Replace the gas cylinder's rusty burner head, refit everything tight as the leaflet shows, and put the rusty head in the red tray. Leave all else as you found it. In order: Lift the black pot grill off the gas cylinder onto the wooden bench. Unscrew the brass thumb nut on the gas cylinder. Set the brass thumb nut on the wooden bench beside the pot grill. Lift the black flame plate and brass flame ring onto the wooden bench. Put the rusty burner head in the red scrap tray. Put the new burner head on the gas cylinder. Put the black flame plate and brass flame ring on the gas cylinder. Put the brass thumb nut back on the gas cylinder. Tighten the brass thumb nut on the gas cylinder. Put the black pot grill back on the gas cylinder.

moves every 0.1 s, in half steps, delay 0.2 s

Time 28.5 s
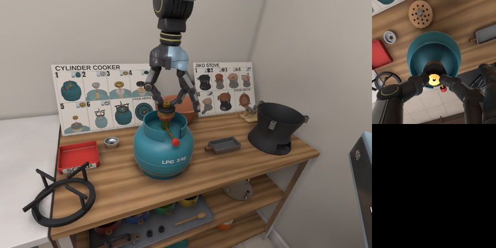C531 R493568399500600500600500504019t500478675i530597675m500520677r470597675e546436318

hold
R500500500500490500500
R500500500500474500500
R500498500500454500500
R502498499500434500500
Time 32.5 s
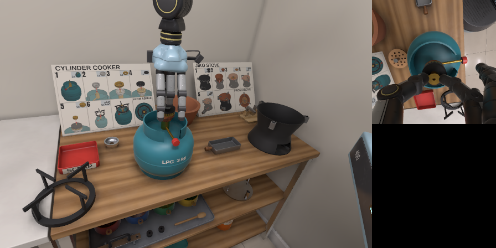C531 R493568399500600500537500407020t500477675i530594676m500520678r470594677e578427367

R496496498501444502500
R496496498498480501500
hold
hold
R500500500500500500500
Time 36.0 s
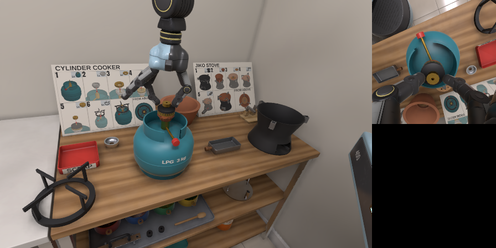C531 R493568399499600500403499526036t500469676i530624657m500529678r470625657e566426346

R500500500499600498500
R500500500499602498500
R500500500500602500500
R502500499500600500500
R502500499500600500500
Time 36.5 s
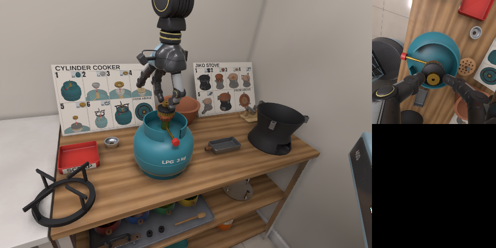C531 R493568399500600500452500588036t500469676i530624657m500529678r470625657e561427338

R500500500500602500500
R500500500500602500500
R500500500502600499500
R500500500502600499500e470518458
R499502498500602500500
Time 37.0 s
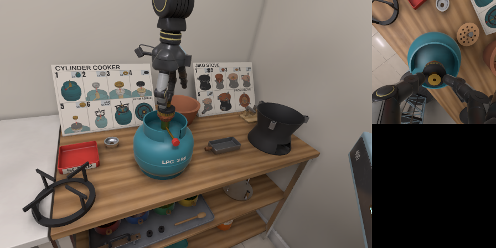C531 R493568399499600500540500592036t500469676i530624657m500529678r470625657e555430329

R500500500500602500500
R501500502500602500500
R500500500499600498500
R500502500500600500500
R501502502500600500500e465530458
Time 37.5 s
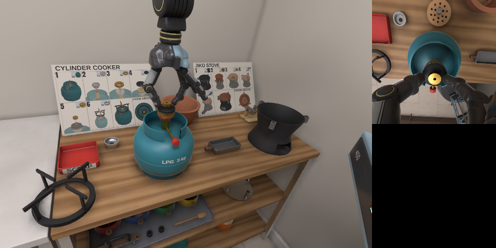C531 R493568399500600500597500525036t500469676i530624657m500529678r470625657e548435320

R501500502500584500500
R497500500500546500500
hold
hold
hold
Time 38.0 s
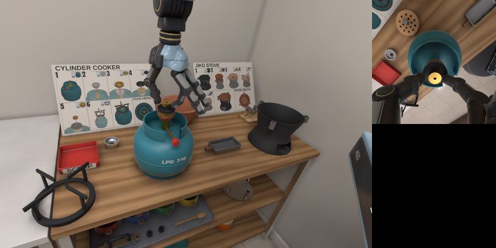C531 R492568399499600500592501461036t500469676i530624657m500529678r470625657e542439313

R501500502500496497500t500503500m500498500
R504500502500494497500t500506500m500494500
R504500502499492498500t500509500m500491500
R503500500500486500500t500505500m500496500
R501500502500456500500t500505500m500501500
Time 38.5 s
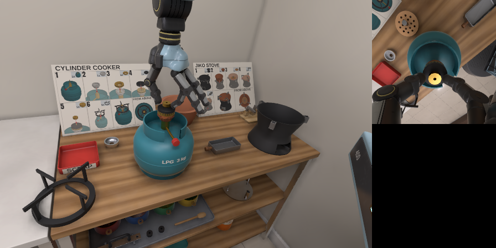C531 R493568399501600500593499464030t500473676i530624657m500525678r470625657e542439313

R500500500500422500500t500503499i500500501m500494498r500499501
R500500500498404501500t500510496i500495505m500482494r500495505
R502498499498400501500t500516493i500493506m500473489r500493506
R500498500498400501500t500517493i500491508m500473489r500493506
R500498500500400500500t500519493i500491507m500473489r500492506
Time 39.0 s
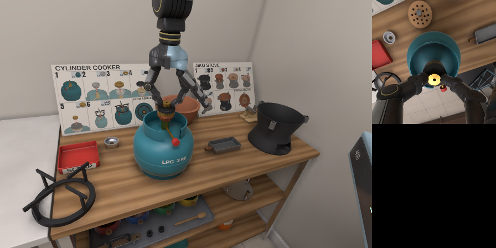C531 R493568399501600500598499519021t500477675i530622659m500521677r470623659e548434321

R500498500500400500500t500518493i500493505r500492506
R500498500498402501500r500492506
R500498500498402501500i500496503r500492505
R500498500498400501500i500495503r500492505
R500498500498400501500
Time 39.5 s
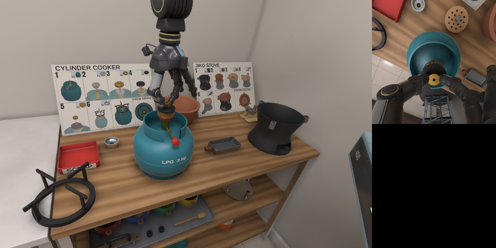C531 R493568399501600500547499588020t500478675i530610669m500520677r470611668e555430330

R501498502498400501500i500498501r500493504
R501498502498402501500i500497501e521490529
R501498502500402500500i500496502
R501498502500400500500i500496502r500497501
R501498502498400501500i500495503
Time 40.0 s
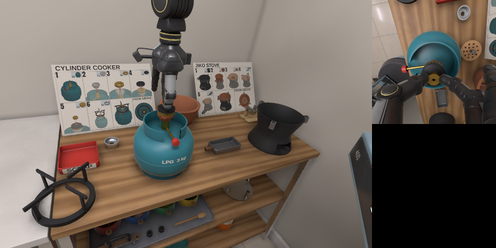C531 R493568399501600500461500592020t500477675i530604672m500520677r470601674e560427338

R501498502498400501500r500497501
R501498502500402500500r500496501
R500498503500402500500
R500498503499400498500
R500498503499400498500
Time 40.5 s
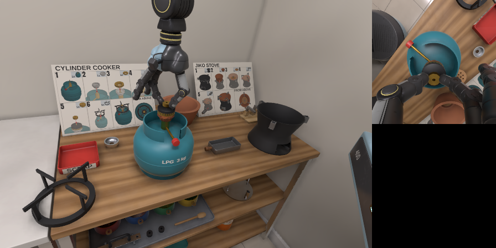C531 R493568399500600501402500520020t500477675i530598675m500520677r470594676e566426347

R500498503500400500500
R500498503498402501500
R500498503498402501500
R498498501500400500500
R498498501500400500500e516504526
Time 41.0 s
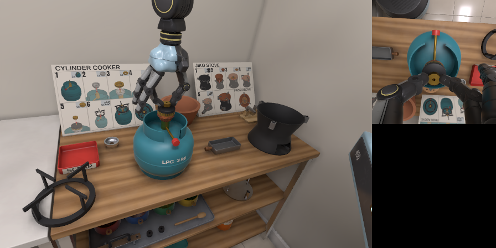C531 R493568399500600500418500443020t500477675i530598675m500520677r470594676e571426356

R498498501500400500500
R498498501500400500500
R498498501500400500500
R498498501500402500500
R498498501500402500500
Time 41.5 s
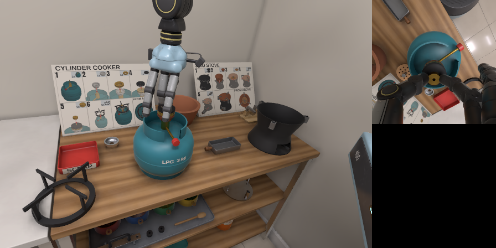C531 R494568399500600500493500400020t500478675i530598675m500520677r470594676e576427363

R498498501500400500500
R498498501500406500500
R498498501500440500500
hold
hold
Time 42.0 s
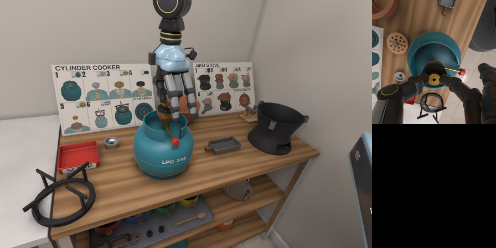C531 R493568399501600500570500429020t500478675i530598675m500521678r470594676e580429371

hold
Rt500509497m500486495
R499498498500506500500t500501500m500499500
R499498498500508500500t500499500m500501500
R500500500500508500500
R500500500500506500500t500499499
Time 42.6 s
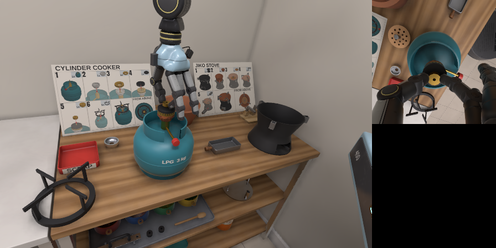C531 R493568399501600500571499430023t500477676i530598675m500523678r470594676e580429371

R500500500500512500500t500499500i500502499m500500499r500502499
R500500500500544500500t500495500i500503498m500504500r500504498
R500500500501580502500t500494500i500514492m500506500r500517491
R499500498501598502500i500515490r500520489
R502500499500602500500t500497500i500514491m500502500r500516490
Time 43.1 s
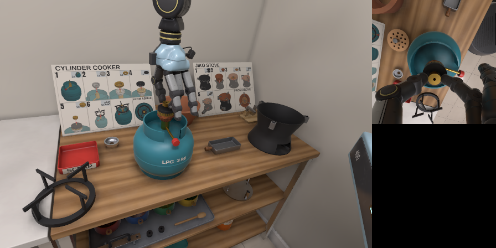C531 R493568400501600500554500416029t500474676i530601674m500525678r470597675e579428368

R500500500500602500500i500510492r500514490
R501500502500602500500i500510491r500510492e476494460
R500498500500602500500i500508493r500508494
R500498500500602500500
R500500500500602500500
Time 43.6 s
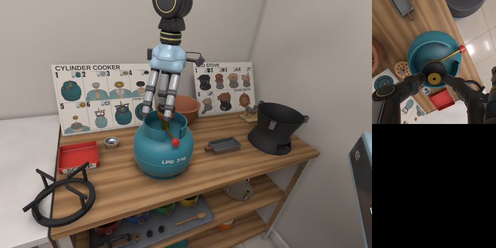C531 R493568399500600500458500409036t500470676i530622659m500529678r470623658e574426359

R500500500499600498500
R500500500499598498500
R500500500502596499500
R502500499502596499500
R500500497502596499500
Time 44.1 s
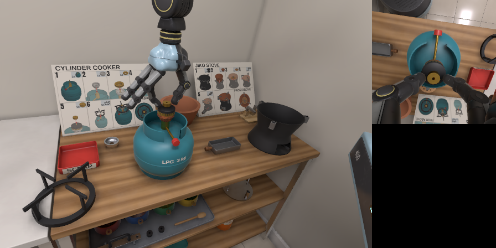C531 R493568400500600500405500467036t500470676i530625657m500529678r470625657e569426351

R500500500500598500500
R500500500500600500500
R500500500500602500500
R500500500500602500500
R500500500500602500500
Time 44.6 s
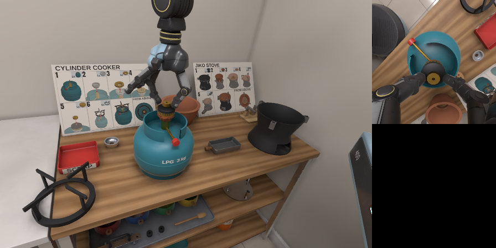C531 R493568399500600500415500552036t500470676i530624657m500529678r470625657e564426343

R502500499502602499500e475506459
R502500499502600499500
R499500498502600499500
R500500500500602500500
R500500500500602500500
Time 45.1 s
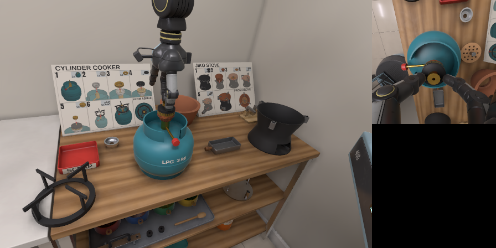C531 R493568399500600500489500599036t500470676i530624657m500529678r470625657e558428334

R500500500500600500500
R500500500502600499500
R500500500502602499500
R500500500502602499500e469520456
R500500500500602500500
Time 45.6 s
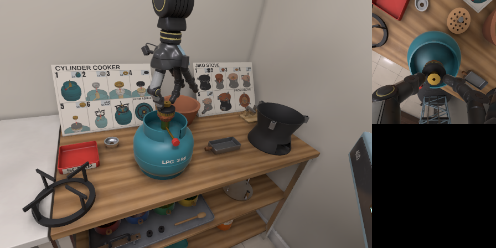C531 R493568399500600500572500570036t500470676i530624657m500529678r470625657e552432325

R498500501500600500500
R500500500502600499500
R501500502502600499500
R500502500502576499500
R501500502500538500500
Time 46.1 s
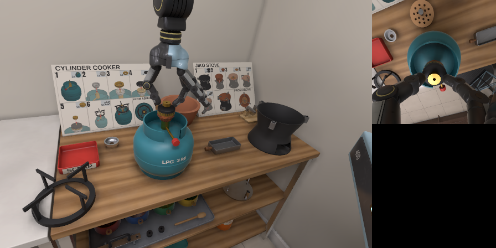C531 R493567399500600500599500486036t500470676i530624657m500529678r470625657e544437315

R501500502
hold
hold
R499500498500496500500t500503500m500496500
R500500500500494500500t500507500m500493500
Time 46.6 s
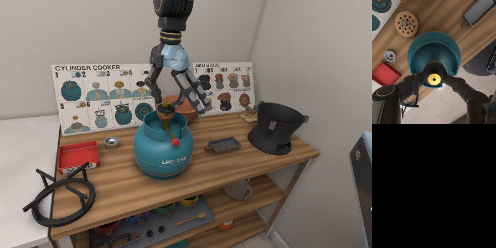C531 R493568399500600500592500461036t500470676i530624657m500529678r470625657e543439314

R500502500500494500500t500504500m500495500
R500502500500492500500t500504500m500495500
R499502498500470500500t500504500m500500499
R499500498500434500500
R500500500500408500500t500502499m500494498e525480531
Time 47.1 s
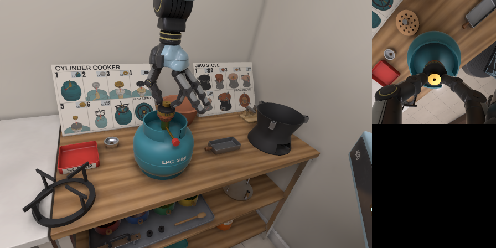C531 R493568399500600500595500467026t500475676i530624657m500524678r470625657e544438315

R501498502498400501500t500508497i500495505m500482495r500497503
R500498500498400501500t500515494i500493506m500473490r500493506
R500498500498402501500t500517493i500493506m500472488r500491508
R499498498500402500500t500518493i500492506r500492506
R499498498500400500500i500492506r500492506
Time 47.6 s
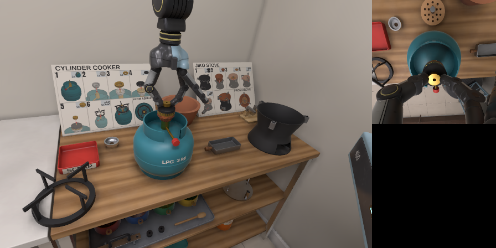C531 R493568399500600500589500546020t500478675i530620661m500521677r470620661e551433324

R500498500498400501500i500492506r500494505
R500498500498400501500t500517493i500492505m500472488
R500498500498402501500i500492505r500499500
R500498500498402501500i500493504r500498501
R498498501498400501500i500493504r500495503e521490529
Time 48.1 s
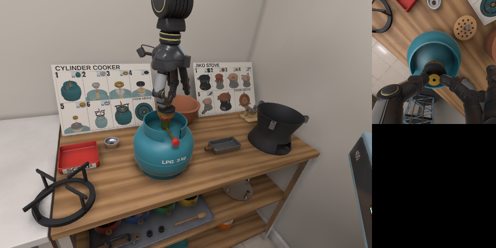C531 R493568399501600500520500598020t500478675i530608670m500521677r470608670e557429333

R498498501500400503500r500494503
R498498501500400500500
R500498500500402500500t500517493i500497501r500496502
R498498501500402500500r500495502
R498498501498400501500i500497501m500474489r500495502
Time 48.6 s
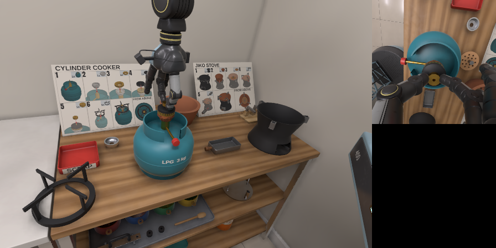C531 R493568399501600500436500577020t500477675i530600674m500520677r470602673e562427341

R498498501498400501500t500518493i500497501r500496502
R498498501498400501500i500497501r500497501
R498498501500402500500
R498498501500402500500
R498498501500400500500
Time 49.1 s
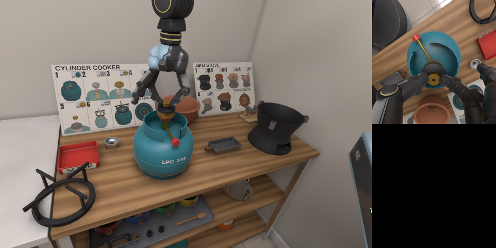C531 R493568399500600500400500499020t500477675i530595676m500520677r470595676e568426350

R498498501500400500500
R498498501500400500500
R498498501500400500500
R498498501500400500500e515502528
R498498501500402500500
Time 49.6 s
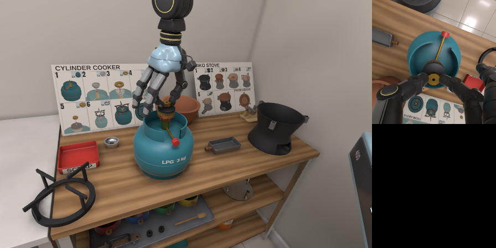C531 R493568399500600500437501422020t500477675i530595676m500520677r470594676e573426358

R498498501500402500500
R498498501498400501500
R498498501498400501500
R498498501500402500500
R497498500500402500500
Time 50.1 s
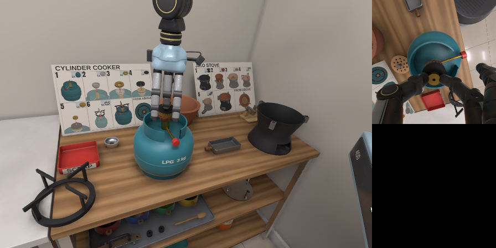C531 R493568399500600500530500405020t500478675i530595676m500521677r470594676e578427367

R497498500500426500500
R497498500500462500500
R499498498
hold
Rt500516494
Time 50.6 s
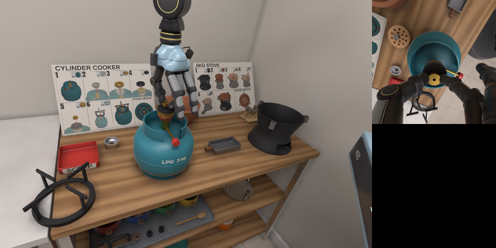C531 R493568399501600500574499432020t500478675i530595676m500521678r470594676e581429372

R499498498500504500500t500508497m500487495
R499498498500506500500t500500499m500500501
R499498498500506500500t500499500m500501500
R500498500501506502500
R500500500500508500500t500499500m500500499
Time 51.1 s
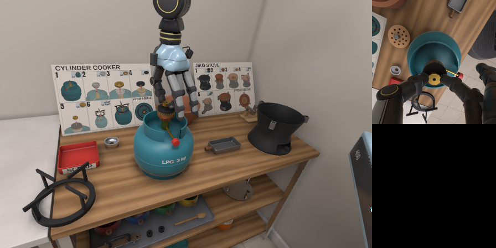C531 R493568399501600500572499430023t500476675i530595676m500523679r470594676e581429372

R500500500500508500500t500499500m500500499
R500502500500530500500t500494500i500504498m500505500r500504498
R500500500500566500500i500515492m500506500r500515492
R500500500500594500500i500520489r500517491e479492461
R499500498500602500500i500519488m500502500r500520487
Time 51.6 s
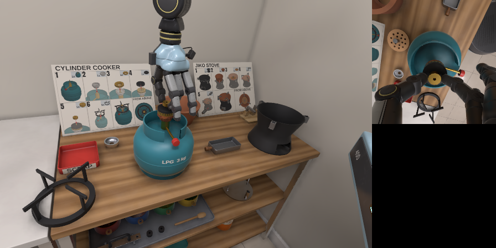C531 R493568399500600500553500415032t500472675i530599674m500527678r470599674e579428369

R502500499500602500500i500514490r500516489
R503498500500602500500t500499500i500510492m500499500r500511491
R501500502500602500500i500507494r500506495
R500500500500602500500r500503497
R500500500500602500500
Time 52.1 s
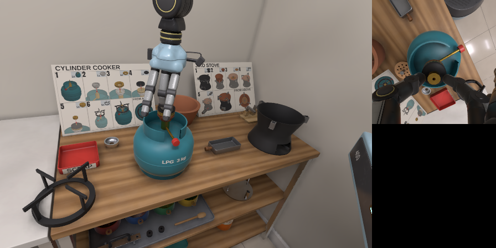C531 R493568399500600500465500406036t500470675i530622659m500529678r470622659e574426360

R500500500499600498500i500501499
R500500500499598498500
R500500500502598499500
R502498499502598499500
R500498497500596500500
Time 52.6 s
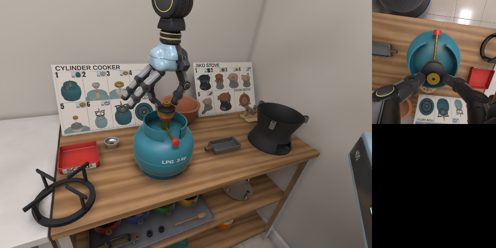C531 R493568399500600500405500469036t500470675i530624657m500528678r470624657e569426352

R498500501500596500500
R501502502500600500500
R500500500500602500500e475504461
R500500500500602500500
R499500498502600499500
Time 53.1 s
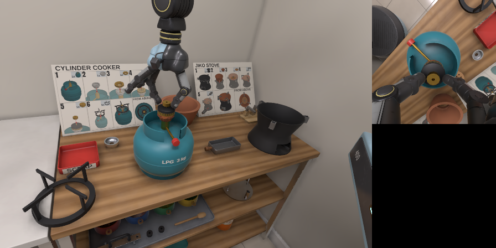C531 R493568399500600500421500562036t500470675i530624657m500528678r470624657e564426344

R500500500500600497500
R502498499500600500500
R500500500500602500500
R500500500500602500500
R500500500502602499500
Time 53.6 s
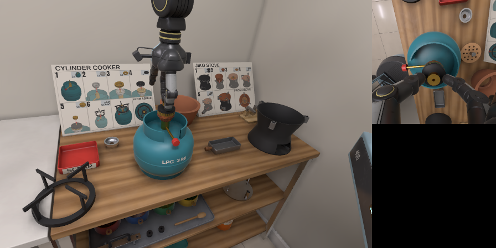C531 R493568399500600500491500600036t500470675i530624657m500528678r470624657e559428335

R500500500502600499500
R502500499500600500500
R500500500500600500500
R501502502502602499500
R498500501502602499500e467524457
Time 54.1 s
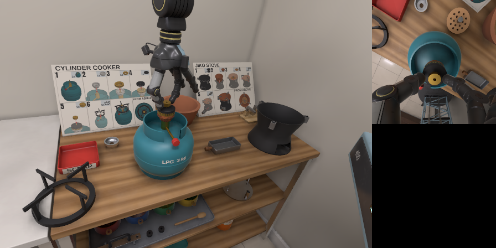C531 R493568399500600500573500569036t500469675i530624657m500528678r470624657e553431326

R500500500500602500500
R500500500500600500500
R503500500499600498500
R500500500499588498500
R498500501502554499500
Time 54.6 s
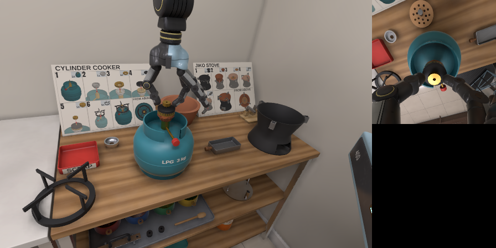C531 R493567399500600500599500485036t500469675i530624657m500528678r470624657e545437316

hold
hold
hold
R500502500500496500500t500502500m500498500
R502502499498494501500t500505500m500495500
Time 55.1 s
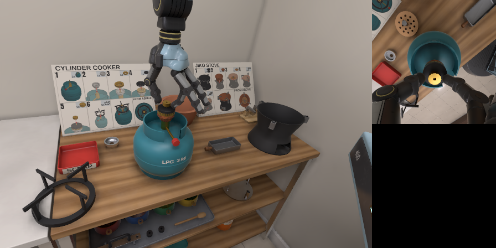C531 R493567399500600500592500462036t500469675i530624657m500528678r470624657e543439313

R503502500498492501500t500508500
R501500502500486500500t500504500m500495500
R500500500500456500500t500504500m500495500
R499500498500422500500t500501500m500497499
R501498502498404501500t500508497i500497503m500487495r500496504e526478533
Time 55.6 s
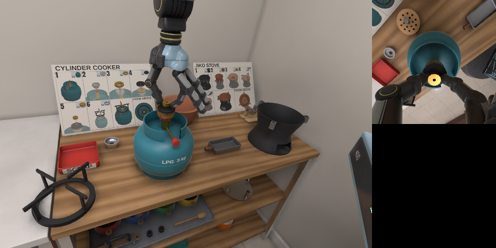C531 R493568399500600500597500477025t500475676i530624657m500524678r470624657e544438316

R500498500500400500500t500514494i500494505m500477490r500494505
R499498498500400500500t500518493i500493506m500473488r500493506
R500498500498400501500i500492506m500474489r500492506
R500498500500402503500i500492506m500474489r500492506
R500496500500402503500i500492506r500492506
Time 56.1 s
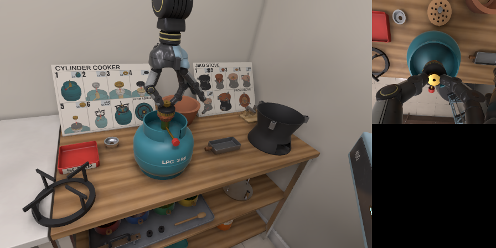C531 R493568399501600500580500560020t500478675i530617663m500521677r470617663e551432325

R500496500500400500500i500492505r500492505
R500498500500400500500i500492505r500492505
R500498500498402501500i500492505r500492505
R500498500498402501500i500492505r500492505
R500498500498400501500i500492504r500493504
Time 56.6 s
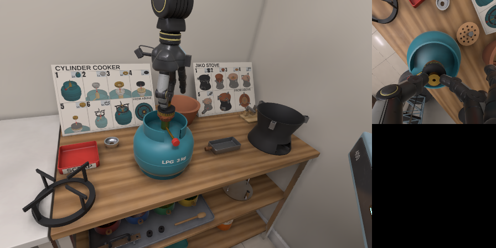C531 R493568399500600500504500600020t500478675i530605671m500521677r470605671e558429334

R500498500500400500500
R500498500500400500500i500495502
R500496500498402501500
R500498500498402501500
R500498503498400501500t500517493i500498501r500498500e517496527
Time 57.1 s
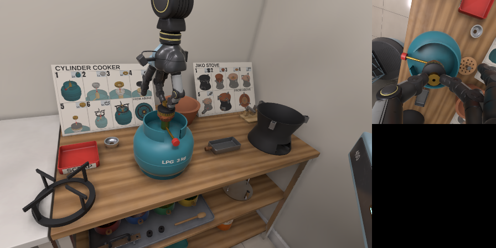C531 R493568399500600500425500566020t500477675i530596675m500521677r470598675e564427343

R500498500500400500500
R498498501500400500500r500498501
R498498501500402500500
R498498501498402501500
R498498501498400501500
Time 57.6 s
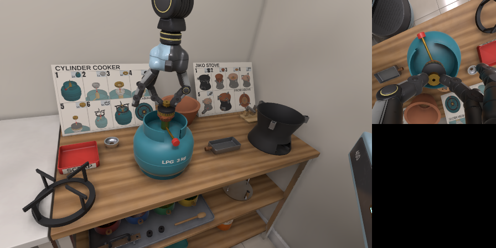C531 R493568399500600500403500475020t500477675i530594676m500520677r470596676e568426350

R498498501500400500500
R498498501501400502500
R498498501501400502500
R498498501500402500500
R498498501500402500500
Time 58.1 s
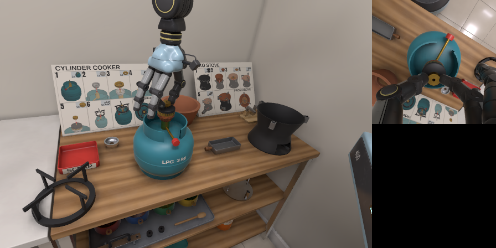C531 R493568399500600500451500413020t500477675i530594676m500520677r470596676e573426358

R498498501500400500500
R498498501500400500500
R498498501500400500500
R498498501498400501500
R500498500498408501500
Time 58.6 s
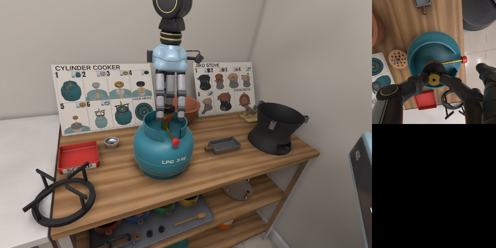C531 R493568399501600500536500407020t500478675i530594676m500521677r470596676e578428367

R500498500500440500500
Re503498500
hold
hold
Rt500513495m500481493r500499500
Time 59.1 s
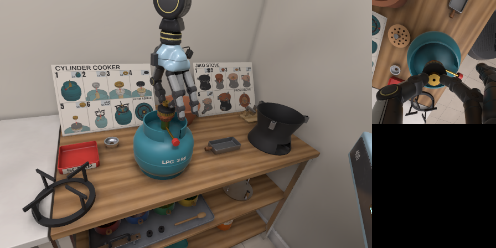C531 R493568399501600500573499431020t500478675i530594676m500521677r470596676e580429371

R499498498500504500500t500504499m500493498r500499500
R499498498500506500500t500499500m500501500r500501500
R500498500501508502500r500501500
R500498500501506502500t500499500
R500500500500512500500m500500499
R500500500500544500500t500497500m500502500
